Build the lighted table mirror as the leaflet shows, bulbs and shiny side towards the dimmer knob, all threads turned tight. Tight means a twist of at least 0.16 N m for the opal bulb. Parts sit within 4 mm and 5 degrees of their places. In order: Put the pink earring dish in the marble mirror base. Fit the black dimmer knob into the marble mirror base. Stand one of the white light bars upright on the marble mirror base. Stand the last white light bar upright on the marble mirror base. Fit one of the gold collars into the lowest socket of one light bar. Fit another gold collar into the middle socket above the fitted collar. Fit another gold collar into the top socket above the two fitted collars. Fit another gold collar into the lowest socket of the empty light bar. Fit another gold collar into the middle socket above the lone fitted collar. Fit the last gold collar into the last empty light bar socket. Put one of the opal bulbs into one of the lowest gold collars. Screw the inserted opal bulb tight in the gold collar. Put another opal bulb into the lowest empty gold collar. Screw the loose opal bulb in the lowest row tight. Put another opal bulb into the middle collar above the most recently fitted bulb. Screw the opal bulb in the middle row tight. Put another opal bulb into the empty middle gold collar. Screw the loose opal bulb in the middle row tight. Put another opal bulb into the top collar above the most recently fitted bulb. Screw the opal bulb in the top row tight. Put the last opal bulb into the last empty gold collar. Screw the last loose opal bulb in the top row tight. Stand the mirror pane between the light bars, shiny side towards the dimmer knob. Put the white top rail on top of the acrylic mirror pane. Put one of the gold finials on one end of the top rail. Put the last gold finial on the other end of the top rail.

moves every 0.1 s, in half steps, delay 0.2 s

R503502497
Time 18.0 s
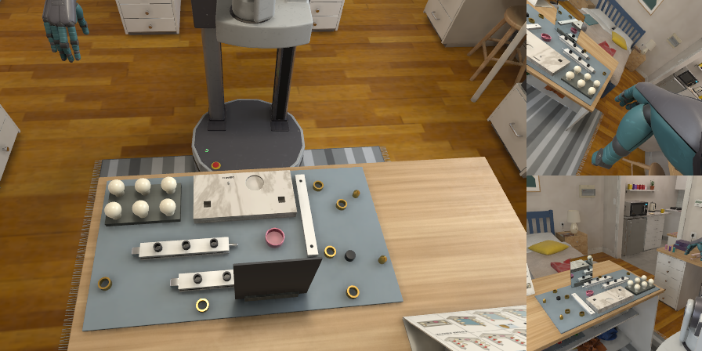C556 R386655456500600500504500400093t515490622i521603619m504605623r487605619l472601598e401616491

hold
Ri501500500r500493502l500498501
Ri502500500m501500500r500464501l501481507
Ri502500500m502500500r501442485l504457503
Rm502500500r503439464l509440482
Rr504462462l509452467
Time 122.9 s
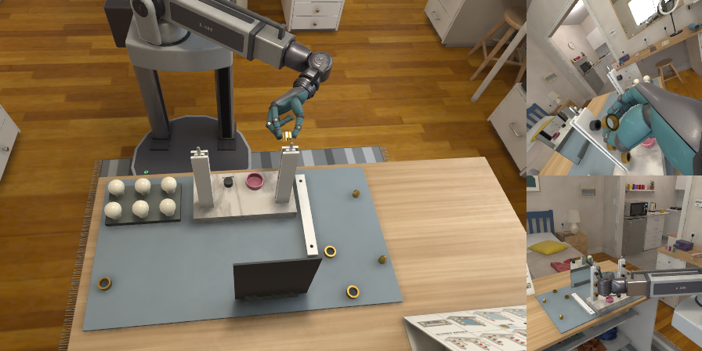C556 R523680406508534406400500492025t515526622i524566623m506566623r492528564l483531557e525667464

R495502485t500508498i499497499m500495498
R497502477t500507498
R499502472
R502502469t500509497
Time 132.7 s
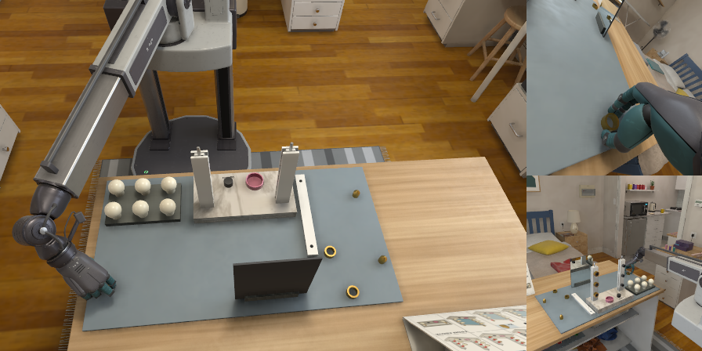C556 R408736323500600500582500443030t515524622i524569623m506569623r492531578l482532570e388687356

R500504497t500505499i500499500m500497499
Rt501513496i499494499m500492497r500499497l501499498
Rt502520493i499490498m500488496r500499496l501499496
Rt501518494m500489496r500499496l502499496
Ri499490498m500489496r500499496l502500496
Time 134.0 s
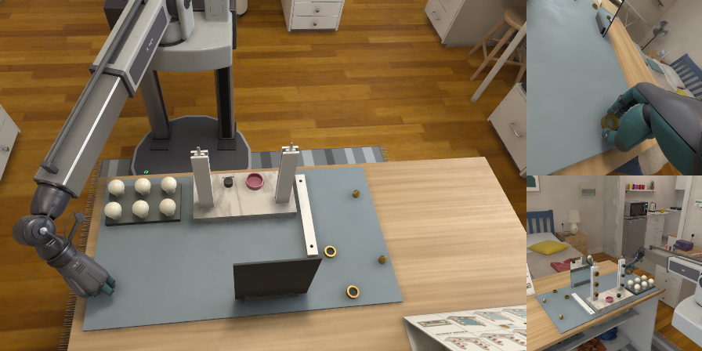C556 R408736322500600500582500443025t515526622i524566623m506566623r492528568l483530558e388687356

R500498500t500507498m500496498l500500503
R500476500t500505499m500496499
R496456507499496499500t500504499i499499499m500497499r499501500l500500503
R484448534490486496500t500503499r499501501l501500503
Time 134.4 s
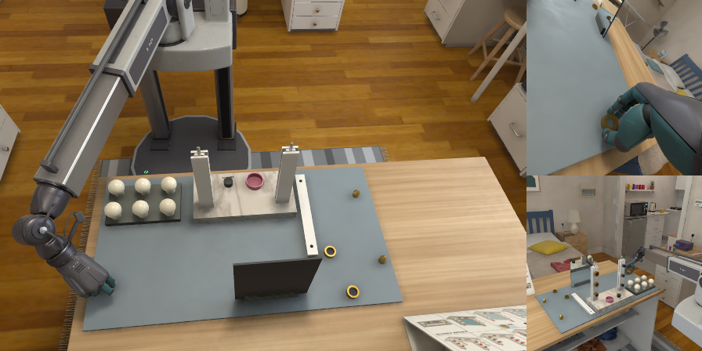C556 R408734323500600500582500443026t515526622i524567623m506566623r492529568l483531560e389684356

R471450563481478493500r500501502l500500504
R461462584473472491500t501506499i500498500m500496499r500500502
R457472594467468491500t501512497i500495499m500494498r500500499
R453474599466468492500t502519494i499491498m500490496r500500497l501500499
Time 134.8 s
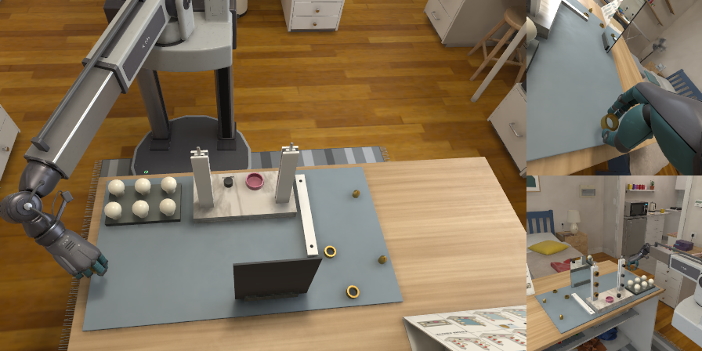C556 R403723335505599486590490457027t515525622i524567623m506566623r492530571l482531563e381677370

R450472602463468492500r500499496l501500497
R448470607457470493500t501516495r500499496l502500497
R446470609453472494500i499493499m499491497r500499496l501500497
R445470610450472497500r500500496l501500497
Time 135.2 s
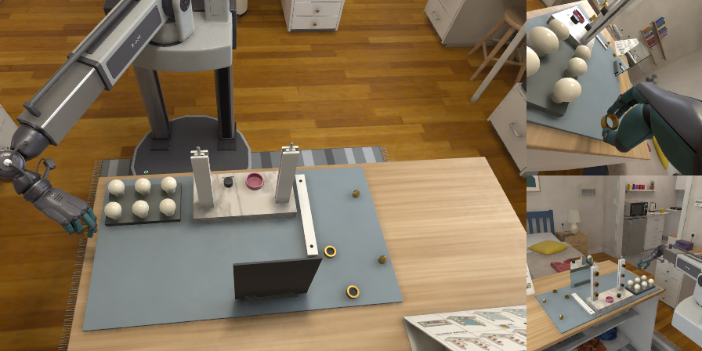C556 R392715356516590460596476484024t516527622i524566623m507566623r492529568l483530560e368676396

R446472606449476498500t501515496m499492497
R450478593453480500500t501512497i499494499m500493498r499500497
R455488573459486502500t501510497i499495499m500494498
R466498550468492505500t501508498i499496499m500495498
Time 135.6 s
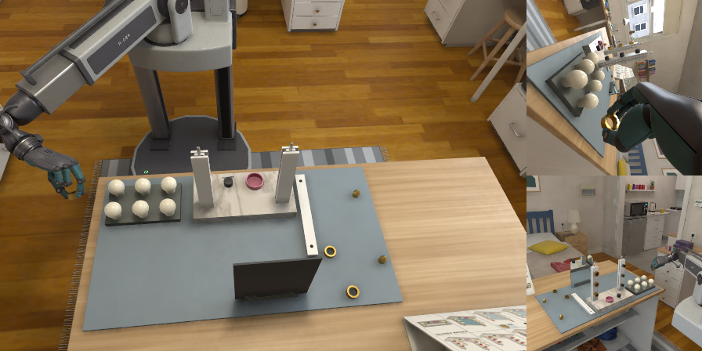C556 R381708378526570434596474510024t516527622i524566623m506566623r492529565l483530557e356677422

R477504530479496505500t500506499i499497500m500496499
R488506510490498502500t500505499i499498499m500497499r500501500l501501502
Rt500505499r500501501l501501504
R500504497t500504499i500499499r500501503l501501505
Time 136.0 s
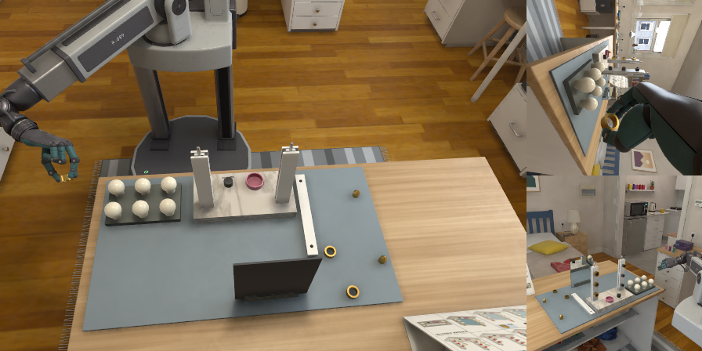C556 R376707386527558423596479518026t516526622i524566623m506566623r492529564l483531557e352679432

Ri500498500m500497499r499500504l501500505
Rt500509498i500496500m500495499r499500502
Rt501514496i499493499m500493497r500500498l501500500
Rt501512497i499494499m500493498r500500496l501500497
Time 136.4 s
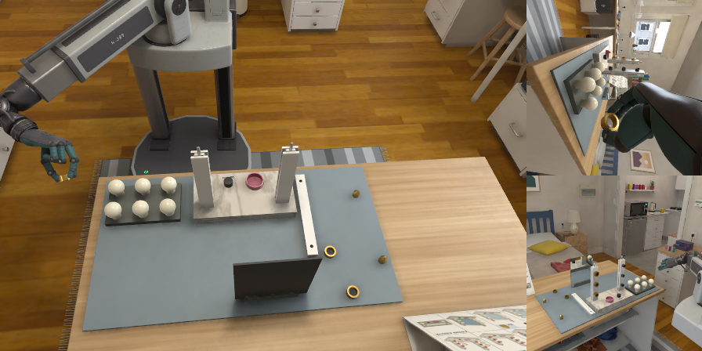C556 R376707386527558423596479518026t515526622i524567623m506566623r492529570l483531562e351679432

R501504499t501509498i499496499m500495498
Rt500506499i500497500m500497499r500500496
Rt500505499i500498499r500500498l501500500
Rt500504499i500498499m500498499r499500500l501500502
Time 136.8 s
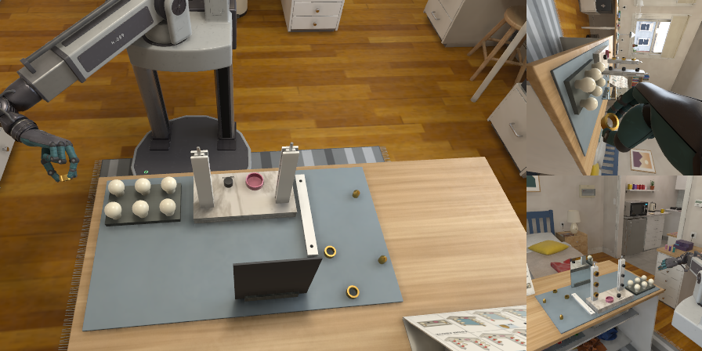C556 R376707386527558423596479518025t515526622i524566623m506566623r492529566l483531559e352679432

Rt500503499i499499499r499500503l501501504
Rr499500504l500501505 B500503500
Rt500507498i499497500m500496499 B499509500
Rt501513497i499494499m500494498r500500499l501500501 B497517500
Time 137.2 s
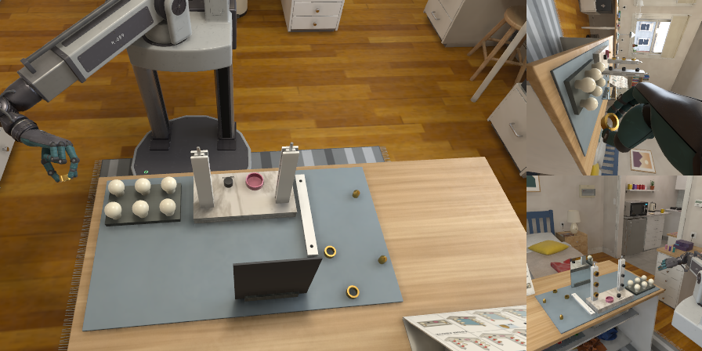C556 R376707386527558423596479518026t515525622i524567623m506566623r492529570l483531562e352679432

Rt502519494i499491498m500491497r500500496l501500498 B496524500
Rt501516495i499492498l501500497 B495532500
Rt501513496i499493498m500493497r500499496l501500497 B494539500
Rt501512497i499494499m500493498r500500496l501500497 B492545500
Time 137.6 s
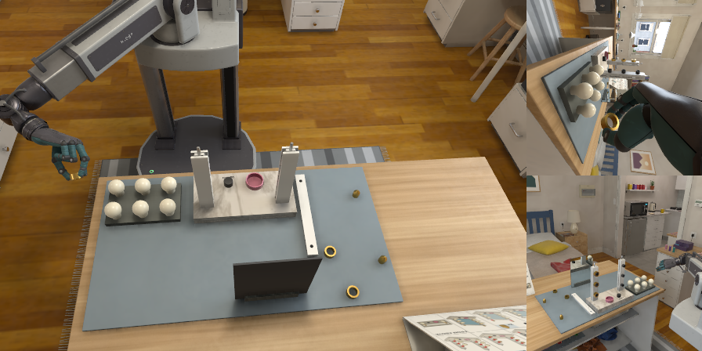C556 R386707388527558423596479518024t515527622i524566623m506566623r492529568l483531560e362679433

Rr500500496 B491550500
Rt501513496 B491554500
Rt501511497m500494498r500500497 B491558500
Rt500509498i499496499m500495498 B490560500
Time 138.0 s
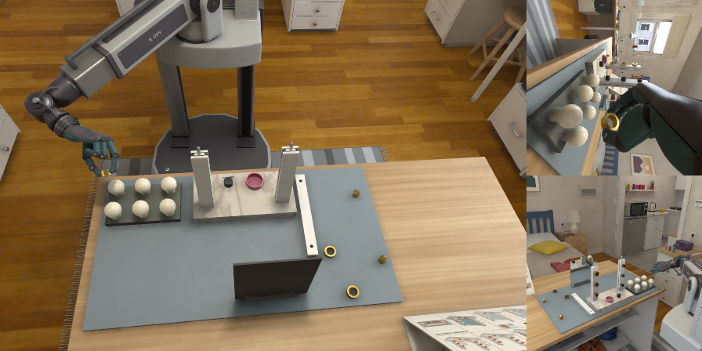C556 R408707392527558423596479518025t515526622i524566623m506566623r492529565l483531557e383679437

Rt500506499i500497500m500496499r500500499 B490562500
Rt500505499i500498500m500497499l501500502 B490562500
Rt500504499r499501501l501500503 B490561500
Ri499498499m500498499r499501503l501500505 B491559499
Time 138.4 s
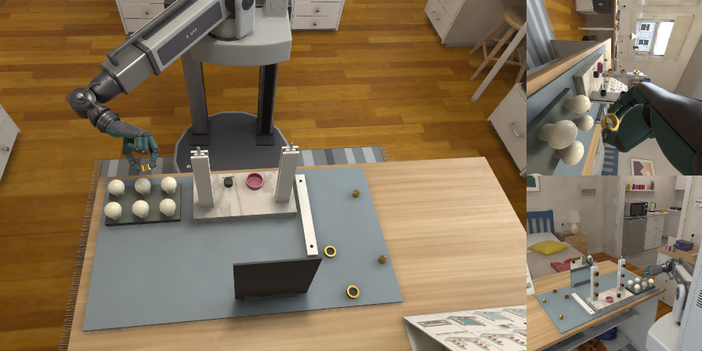C556 R434707397527558423596479518026t515526622i524566623m506566623r492529564l483531557e410679443

Rt500503499i499499499r499501504l501500505 B492557499
Rr500500504l500500506 B492554500
Rt500505499i500498500m500497499r500500503 B492548500
Rt501510498i500496500m500495499r500500501l501501502 B493542500
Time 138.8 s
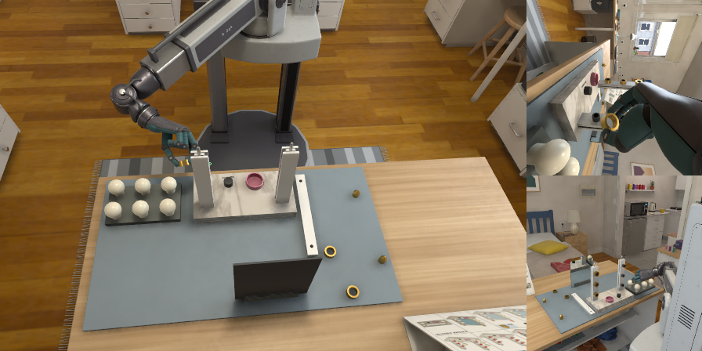C556 R459707402527558423596479518027t515525622i523567623m506566623r492530570l483531562e435680447

Rt501516495i499492498m500492497r500500497l501501499 B494536500
Rt501516495i499492498m500491497r500499496l501500497 B496529500
Rt501512497i499494499m500493498r500499496l501500496 B497522500
Rt501510498i499495499m500494498r500499496l501500496 B498514500
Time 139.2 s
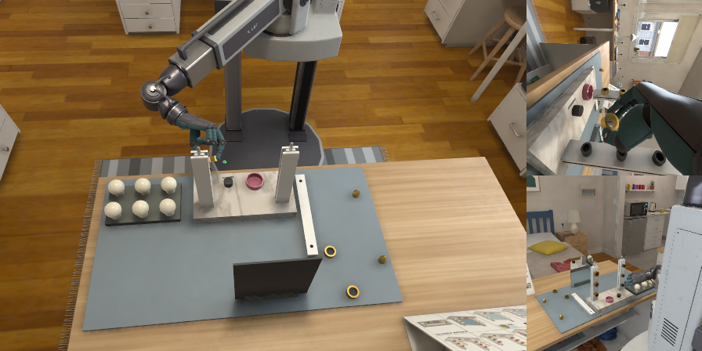C556 R475707405527558423596479518024t515527622i524566623m506566623r492530570l483531562e451679451

Rt501509498r500500496 B499506500
Rt501507498i499496499m500496498r500500496
Rt500506499i500498500m500497499l501500501
Rt500505499r499501500l501500503
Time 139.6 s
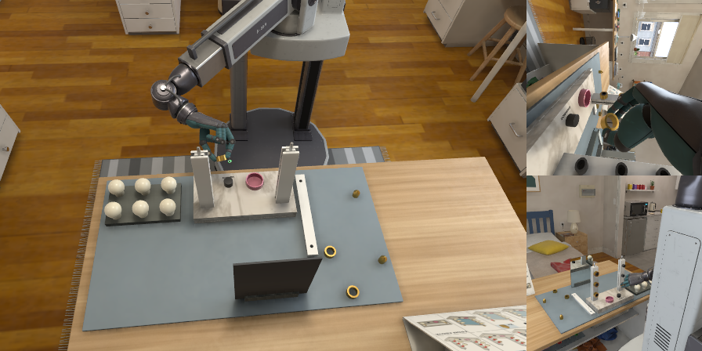C556 R479707406527558423596479518025t516526622i524566623m506566623r492529566l483531558e454680451

Rr499501501
Rm500497499r499501501l500500503
Rt500504499i499498499m500498499r500500501l500500504
Rt500503499r500500502l500500504
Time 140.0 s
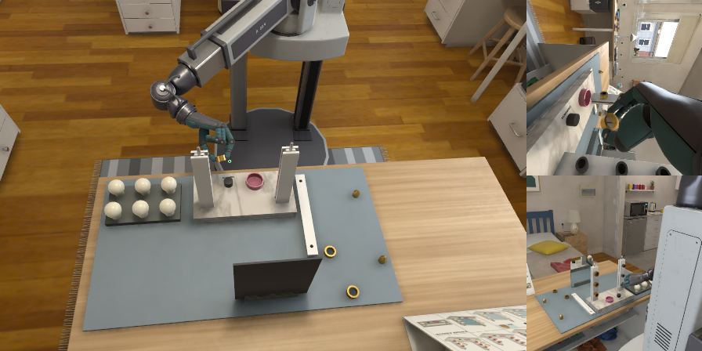C556 R479707406527558423596479518026t515526622i524567623m506566623r492530567l483531560e454679451

Ri499499499r500500503l501500504
Rt500505499i500498500l501501504
R500506497499500501500t501510498i500496500m500495499l501501502
R489518497489504506500t501516495i499492498m500492497r500500497l501500499
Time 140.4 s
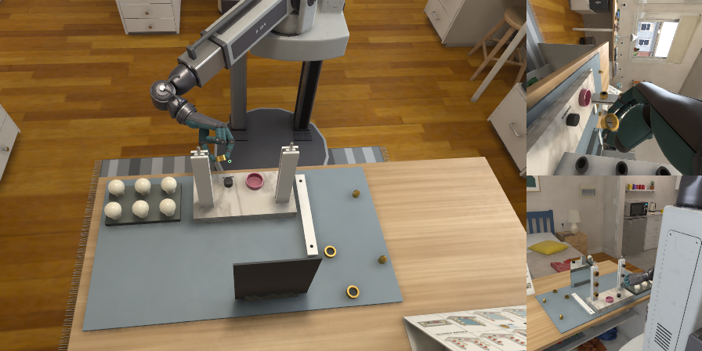C556 R479707406527558423596479518027t515525622i524567623m506566623r492530571l483531564e454679451

R472534498476508511500t501518494i499491498m500490497r500499496l501500497
R456550503465510516500t501513496i499493498m500493497r500499496l501500496
R448556506460514522500t501511497i499494499m500494498r500499496l501500497
R462542491471512519500t501510497i499495499r500499496l500500497
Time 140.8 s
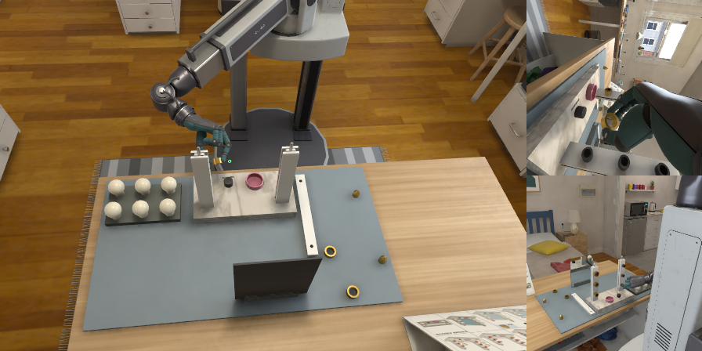C556 R473713406519546414598489516024t515527622i524566623m506566623r492529569l483531561e452686456

R484520474486506509500r500500496
R499508466t501509497m499495498l500500498
R502504472r500500497
R501502484
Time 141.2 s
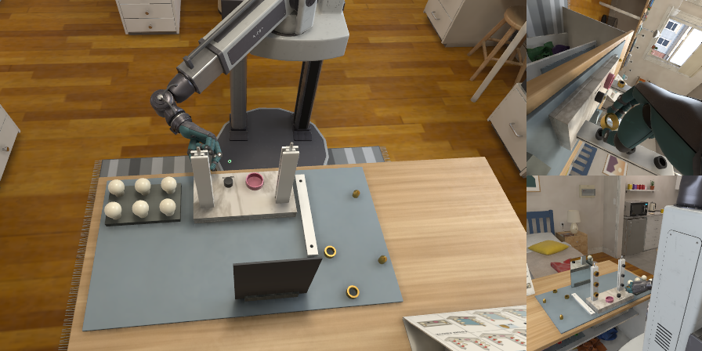C556 R468718402511534407599499512025t515526622i524566623m506566623r492529565l483531557e451693457

R500502494t501513497i499494499m500494498l501500500
Rt501516496i498492499m500492498
Ri498492498
Rt501513497i499493499m500493498
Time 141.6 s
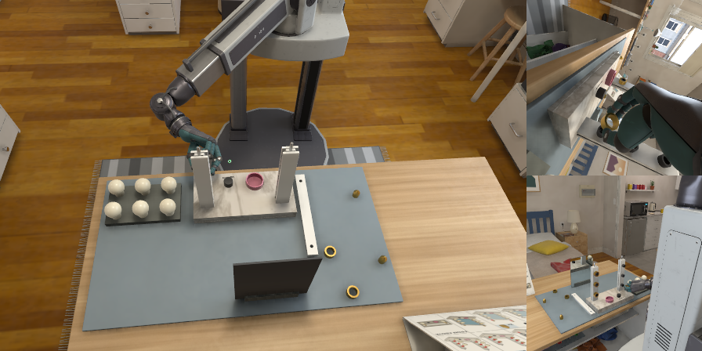C556 R468718400511535407599499512024t516527622i524566623m506566623r492528564l483531556e451693455

R500504494t501509498i499495499m500495498
R500504492501500501500t500507498i500496499m500496498
R500502486t500505499i500497499m501497499r499501500l501500502
R501500479t500504499i500498499m501498499r499501501l501500504
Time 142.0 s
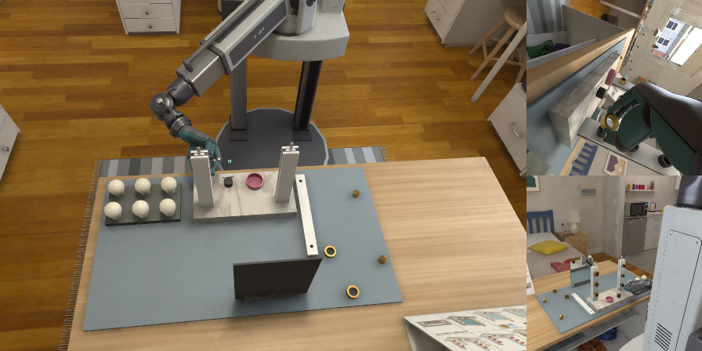C556 R468718399511535407599500512025t516526622i524566623m506566623r493528564l483531556e451693455

R502502474t500504499r499501503l500500505
R503504470t500505499r499501503l500500505
R502504472t501509498i499496500m499496499
R501504479t501514496i499494499m499493498r500500498l501500500
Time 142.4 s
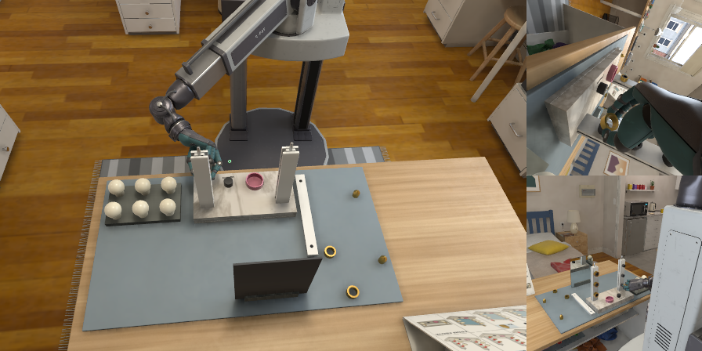C556 R468717394511535407599500512026t515525622i524566622m507566623r492529568l483531560e451693450

R501508487497500500500t501514496i499493499r500500496l501500498
R500512494492500500500t501511497i499494499m500494498l501500497
R500514497477500498500t501508498i499496499m500496499r500500496
R500514497466500495500t500505499i499497499m500497499
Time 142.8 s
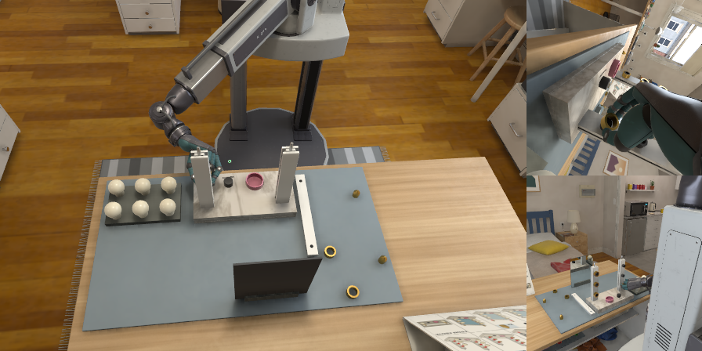C556 R468718391511533406599500512025t516527622i524566623m506566623r492530566l483531559e451695448

R501512493465500497500t500504499i499498499m500498499r500500499l501500502
R500510489467500497500t500504499r500500502l501500504
R501508487474500498500t500506498i499497499m500497499
R501508487486500500500t501511497i499494499m500495498r499500500l501501502
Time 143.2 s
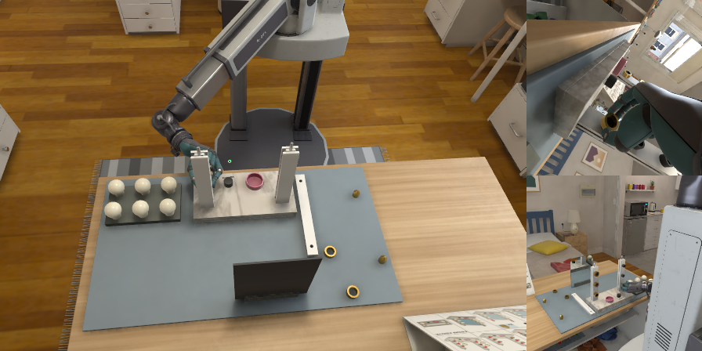C556 R468719390512508401599500512026t516526622i524567622m506566623r492529566l483530559e450706449

R501506487494500500500t501516496i499492499m500492498r499500497l501501500
R501504490t502520493i499489498m500490496l501500498
Rt501519494m500490497r500500496
Rt501514495i499492498m500492497l501500498
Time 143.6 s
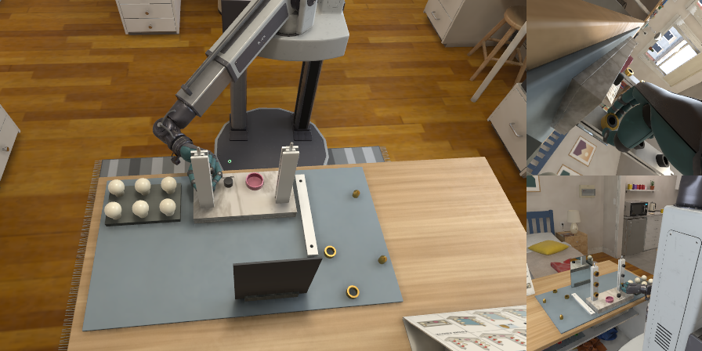C556 R469720387512501401599501512024t516527622i524566623m506566623r492529567l483531559e450709448

Rt500511497i499494499m500494498r500500497
Rt500508498i499496499m500496499
Rt500506498i499497499m500497499
Rt500502500i500499500m500499500r499500500l500500501
Rt500501500i500499500m500500499r500500501
Rt501500500i500501500m500501500
Rt500500499l501500500
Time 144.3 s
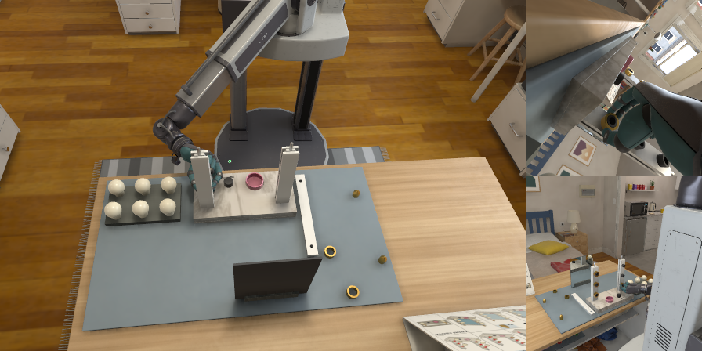C556 R469720387512501401599501512026t515525622i524567623m506566623r492529564l482531557e450709448

Rt500499500i500501500m500501500
Rt500497500i500502500m500503500
Rt500493500i500506500m500508500r500500503l500500502
Rt500493500i500508500m500509500r499501505l501499505
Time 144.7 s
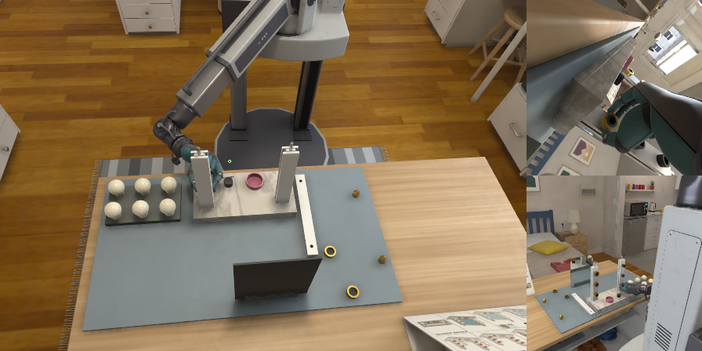C556 R469720387512501401599501512029t516524622i524568623m506568623r492529565l483531557e450709448

Rt500496500r499501506l500501508
Rr499501506l500501505
Rr500502504l500501503
Rr500501503l500502504
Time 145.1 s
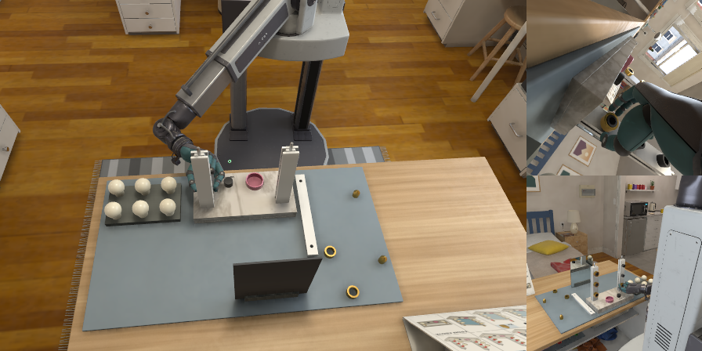C556 R469720387512501401599501512043t515518622i524576623m506577623r492530571l482530563e450709448

Rr500501503
Rl500501502
Rr500500502l500500502
Rr500500502l500500504
hold
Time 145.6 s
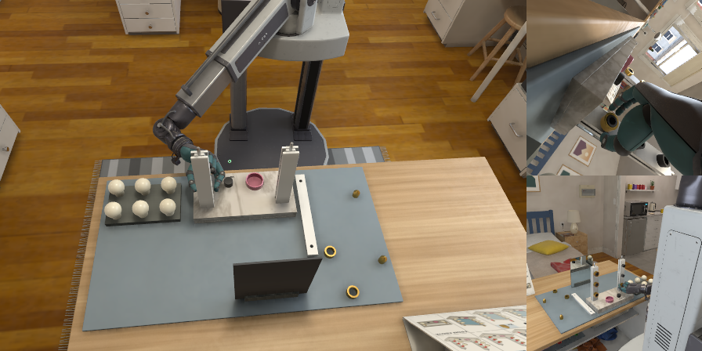C556 R469720387512501401599501512044t515518622i524577623m506577623r491532578l482532569e450709448

Rl500500502
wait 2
R498502520t500497500i500504500m500503500
R495498543500502497500t500494500i500507500m500507500
R503478547491510486500t500494500
R511454538479520472500
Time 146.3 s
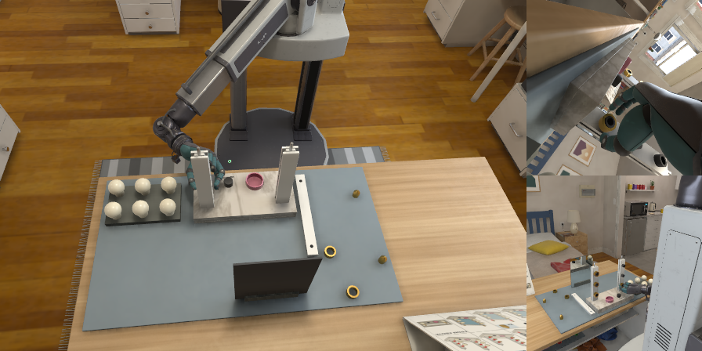C556 R468719392511501401599500511050t515515622i524580623m506580623r491532579l482532570e451708452

R516426521471530455500
R513404507462538442500
R503396503457540435500
R494398503454538432500
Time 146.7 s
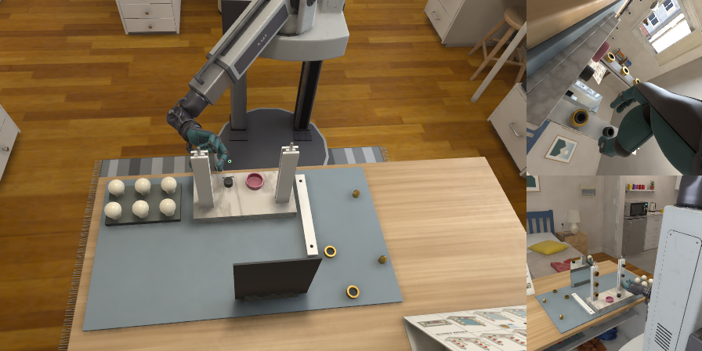C556 R470703398487481403595469494057t515512622i524583623m506584623r491532579l482532570e464709462

R490404499453534430500
R487410493453530430500
R488418489454528432500
R490424485456526433500
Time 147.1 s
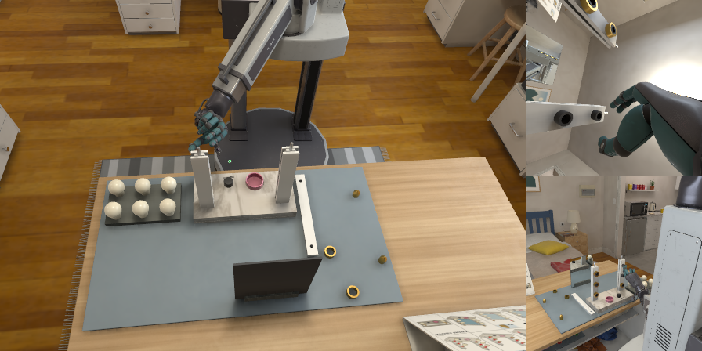C556 R467680398451468419564424491057t515512622i524583623m506584623r491532579l482532570e483707459

R493430485459524433500
R497434483463522429500
R502442483467520424500
R512450481474518420500
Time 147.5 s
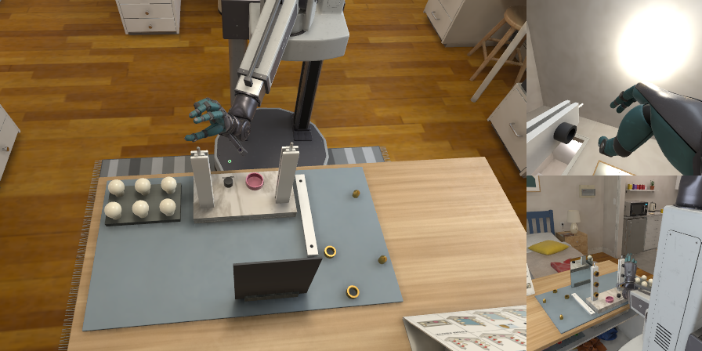C556 R464664397424479438518402510057t515512622i524583623m506584623r491532579l482532570e501696446

R528466474484512418500
R546480463494504422500
R567494450508498428500
R585506437521492434500
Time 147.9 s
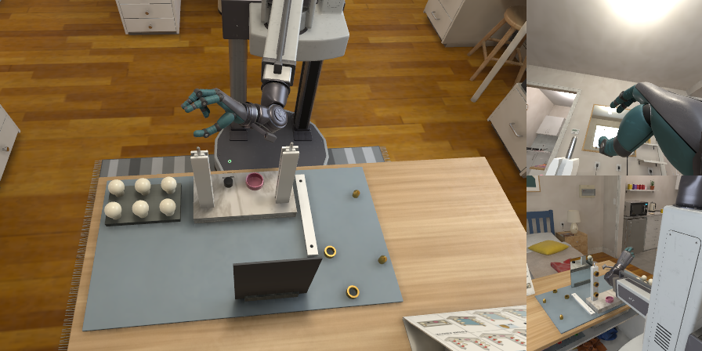C556 R470657392418520446463410524057t515512622i524583623m506584623r491532579l482532570e521674436

R594518432533488445500
R596528431541484459500
R594538432546482472500
R596544434549478478500
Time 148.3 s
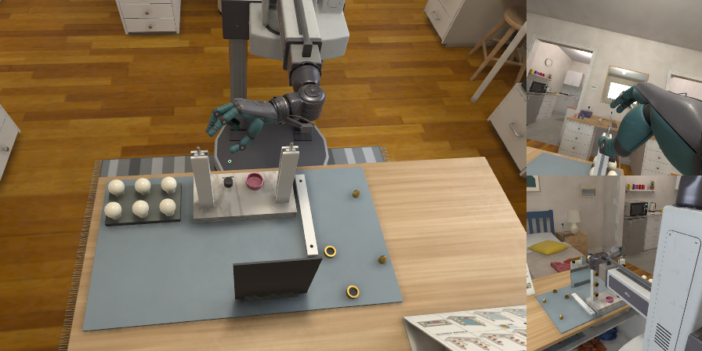C556 R490661379439561450429430501057t515512622i524583623m506584623r491532579l482532570e537656426

R593552437548474482500
R590556440546472483500
R589562444543472483500
R588566448539470482500
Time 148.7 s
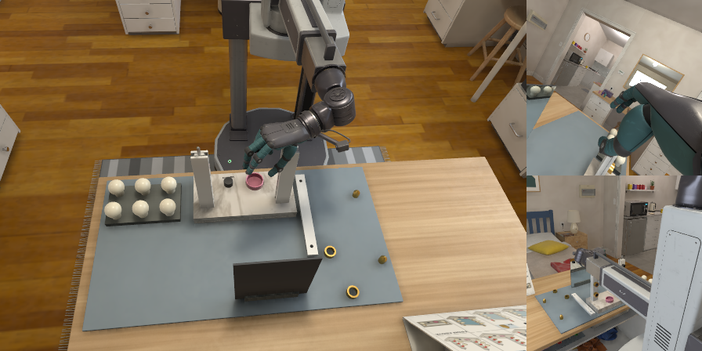C556 R511672366456584467423446466057t515512622i524583623m506584623r491532579l482532570e549652415

R586572452535470481500
R587574455531470479500
R585578460526470478500
R582582462523472478500
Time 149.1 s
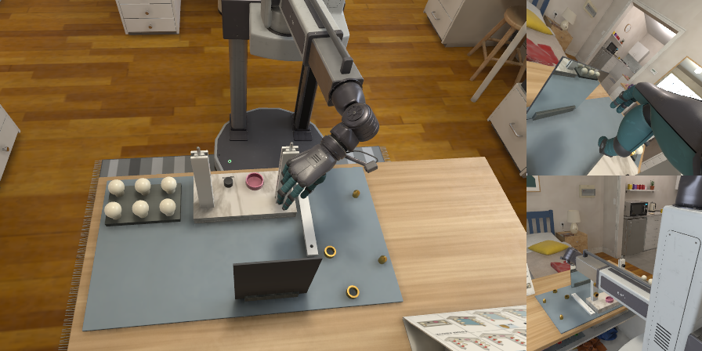C556 R532687356473595483428469438057t515512622i524583623m506584623r491532579l482532570e557654404

R581586467519474477500
R576590470516476477500
R562594476512482478500
R545592482508488483500
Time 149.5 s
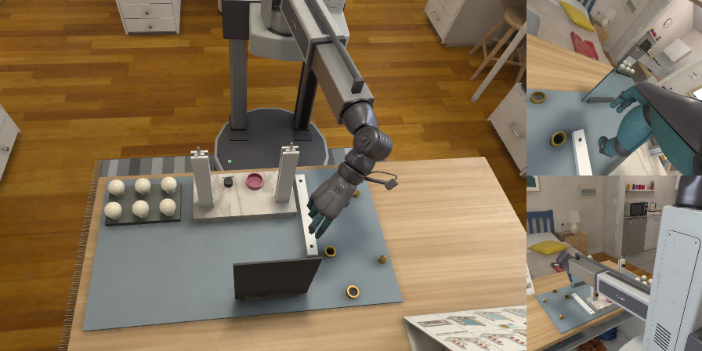C556 R551705350491599495439491421057t515512622i524583623m506584623r491532579l482532570e563662396

R524580489505494489500
R506562494503498494500
R497544497
R496532499
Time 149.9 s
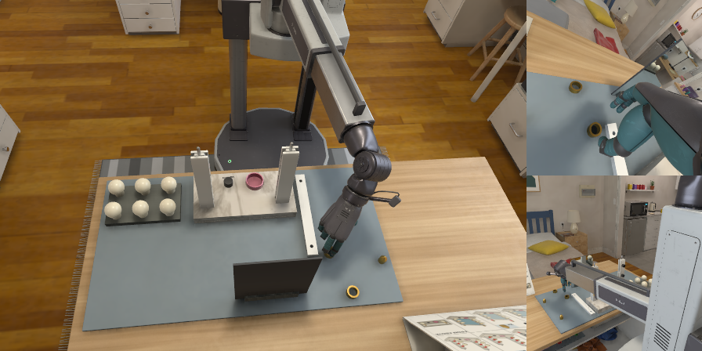C556 R558721347499600499444499417057t515512622i524583623m506584623r491532579l482532570e565674392

R497518497
hold
R499504499
hold
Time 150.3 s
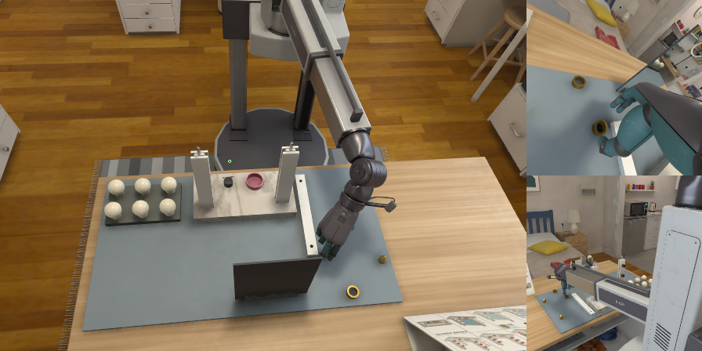C556 R558725347500600499444499417057t515512622i524583623m506584623r491532579l482532570e565677392

R499506499t500501500i500498500m500498500
R497526500t500505500i500494500m500495500
R497546500t500508500i500491500m500491500
R499550499499498499500t500510500i500489500m500490500
R499544499t499508500i500489500m500489500
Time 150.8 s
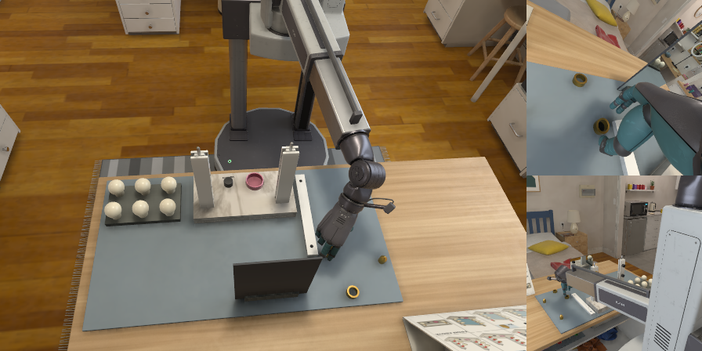C556 R558730348500600499444499417048t516516622i524578623m506579623r491532579l482532570e565681393

R499528499t499506500i500495500m500494500
R497510497t500504500i500496500m500495500
Rt500502500
R499504499t500504500
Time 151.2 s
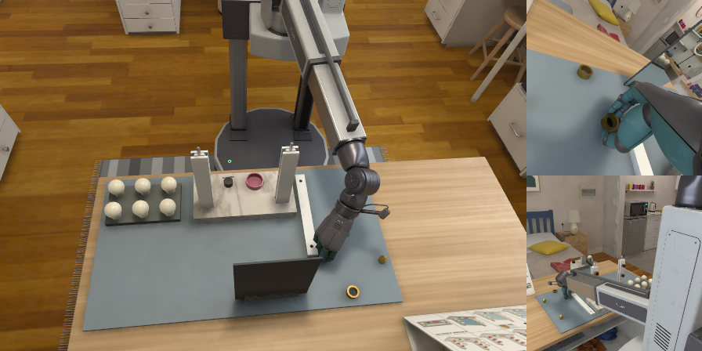C556 R558736348500600498444499417030t515524622i524569623m506569623r491532579l482532570e564686393

Rt500504499i499497500m500497499r500500499
Rt501513496i499493498m500493497r500499496l501500498
Rt502519493i498489497m500489496l502499496
Rt502516495i499491498m500491497r500499496
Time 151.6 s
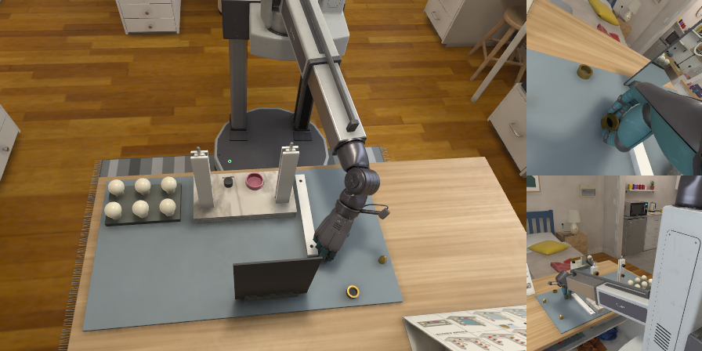C556 R558736348500600498444499417025t515526622i524567623m506567623r491532578l482532570e564686393

Rt502517495i499490498m500491497r500499496l502499496
Rt502518494i498489498m500490497r500499496l501499496
Ri498490498r500499496l501499496
Rt501515495i498492498m500492497r500499496l501499496
